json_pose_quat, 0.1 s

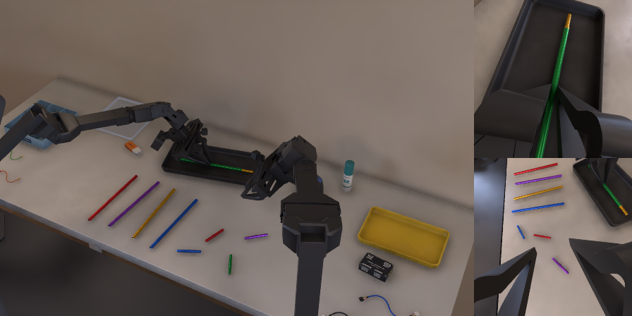R 397 -187 151, -6 59 -81, 100 9 -1, 45. L 572 39 16, 15 -54 -83, -98 -21 -3, 8. Camera -547 -661 1144, 67 36 -65, 47 -88 -1
{"right": {"position": [0.397, -0.187, 0.151], "rotation": [0.234, -0.644, -0.699, -0.206], "gripper": 0.045}, "left": {"position": [0.572, 0.039, 0.016], "rotation": [0.171, 0.741, -0.603, 0.239], "gripper": 0.008}}

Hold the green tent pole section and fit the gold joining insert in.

{"left": {"gripper": 0.003}}
